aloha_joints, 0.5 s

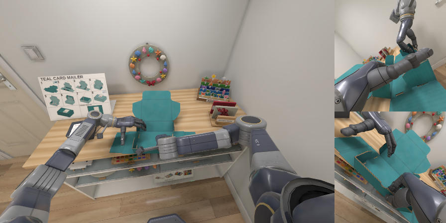R joints 25 73 -103 110 32 -82 90, 440 -28 865, 0 0 -100, 100 4 0, 0, tips 17 40 124, 22 53 126, 4 51 124, -12 48 120, -28 49 109. L joints 30 59 -64 45 116 -79 -91, 574 95 873, 1 -46 -89, -1 89 -46, 61, tips 123 -19 41, 21 -95 125, 4 -95 125, -13 -91 122, -33 -91 108. Torso joints 563. Base. Camera 117 -12 1431, 73 -11 -67, -15 -99 0
[0.529, 1.035, -1.112, 0.781, 2.023, -1.375, -1.591, 0.64, 0.123, -0.019, 0.041, 0.021, -0.095, 0.125, 0.004, -0.095, 0.125, -0.013, -0.091, 0.122, -0.033, -0.091, 0.108, 0.434, 1.268, -1.802, 1.915, 0.556, -1.436, 1.575, 0.00, 0.017, 0.040, 0.124, 0.022, 0.053, 0.126, 0.004, 0.051, 0.124, -0.012, 0.048, 0.120, -0.028, 0.049, 0.109, 0.563, 0.000, 0.000, 0.000]

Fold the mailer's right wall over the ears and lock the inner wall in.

[0.490, 1.031, -1.098, 0.711, 2.025, -1.369, -1.633, 0.64, 0.123, -0.019, 0.041, 0.021, -0.095, 0.125, 0.004, -0.095, 0.125, -0.012, -0.091, 0.122, -0.033, -0.092, 0.109, 0.492, 1.291, -1.787, 1.908, 0.652, -1.332, 1.428, 0.00, 0.017, 0.068, 0.111, 0.019, 0.033, 0.116, 0.005, 0.048, 0.123, -0.012, 0.048, 0.121, -0.028, 0.050, 0.109, 0.563, 0.000, 0.000, 0.000]
